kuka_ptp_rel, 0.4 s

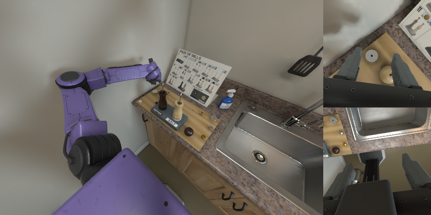R joints 142 0 18 26 59 -160 79, 552 -199 487, 0 0 -100, 0 -100 0, 94. L joints 133 77 42 103 37 77 49, 571 517 149, 50 41 -76, 63 -78 0, 58. Torso joints 804. Base. Head 41 49. Camera 109 52 603, 50 43 -75, 66 -75 0

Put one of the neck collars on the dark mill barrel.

R: PTP_REL {A1 0.16, A2 0.00, A3 -0.02, A4 0.23, A5 -0.18, A6 0.25, A7 -0.18}
L: PTP_REL {A1 -7.66, A2 -3.27, A3 -0.65, A4 -6.80, A5 3.22, A6 -10.45, A7 5.30}
